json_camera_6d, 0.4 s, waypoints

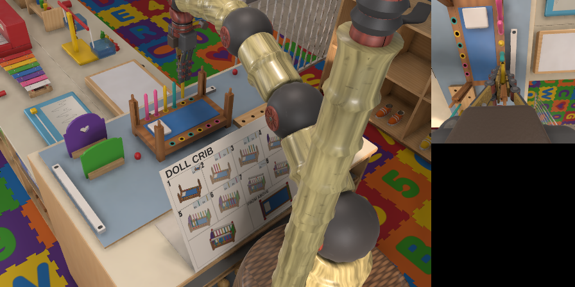R -111 -231 1459, -5 71 70, -62 -57 53, 9. Base. Camera 1037, 5 -71 -70
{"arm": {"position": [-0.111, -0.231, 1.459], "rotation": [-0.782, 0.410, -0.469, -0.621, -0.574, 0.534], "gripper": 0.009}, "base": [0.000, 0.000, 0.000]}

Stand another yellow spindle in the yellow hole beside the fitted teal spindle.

{"arm": {"position": [-0.112, -0.216, 1.474], "rotation": [-0.782, 0.410, -0.469, -0.621, -0.574, 0.534], "gripper": 0.000}, "base": [0.000, 0.000, 0.000]}
